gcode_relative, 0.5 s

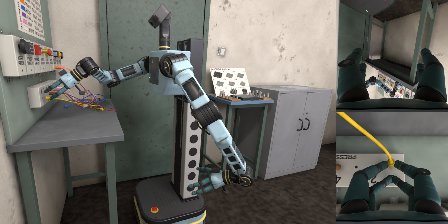R 627 53 958, 81 1 -58, -1 100 0, 9, tips 18 -13 130, 19 11 130, -19 6 128, -19 -6 128. L 3 365 575, 64 -67 -39, 68 72 -12, 112, tips 19 66 131, 19 -66 131, -19 -66 131, -19 66 131. Base. Camera 420 1070 1101, -34 -91 -24, -94 34 2

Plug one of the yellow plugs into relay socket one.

T1 G91 G1 X-0.7 Y0.0 Z0.2 A0.0 B0.0 C0.0 S0.0
